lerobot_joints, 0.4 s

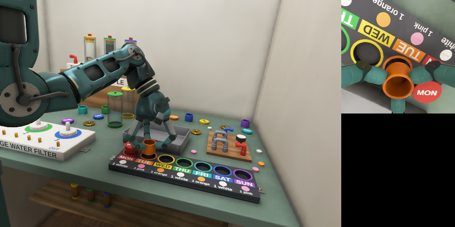R joints 21 -11 120 -37 -93 -117, 291 -149 46, 0 1 -100, 2 100 1, 32, tips 0 -24 135, 21 12 135, -21 12 135. Torso joints 783. Base. Camera -192 -297 317, 93 18 -31, 22 -97 9
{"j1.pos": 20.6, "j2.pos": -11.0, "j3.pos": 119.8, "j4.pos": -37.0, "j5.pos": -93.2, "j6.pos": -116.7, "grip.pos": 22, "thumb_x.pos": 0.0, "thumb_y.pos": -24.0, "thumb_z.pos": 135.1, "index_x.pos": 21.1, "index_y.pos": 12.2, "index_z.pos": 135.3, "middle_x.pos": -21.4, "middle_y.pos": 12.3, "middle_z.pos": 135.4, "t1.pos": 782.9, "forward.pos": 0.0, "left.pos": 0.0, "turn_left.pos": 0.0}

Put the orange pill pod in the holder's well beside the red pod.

{"j1.pos": 20.2, "j2.pos": -11.0, "j3.pos": 119.0, "j4.pos": -37.3, "j5.pos": -92.5, "j6.pos": -115.9, "grip.pos": 12, "thumb_x.pos": 0.0, "thumb_y.pos": -17.0, "thumb_z.pos": 131.1, "index_x.pos": 10.1, "index_y.pos": 6.2, "index_z.pos": 128.3, "middle_x.pos": -8.4, "middle_y.pos": 5.3, "middle_z.pos": 127.4, "t1.pos": 782.9, "forward.pos": 0.0, "left.pos": 0.0, "turn_left.pos": 0.0}
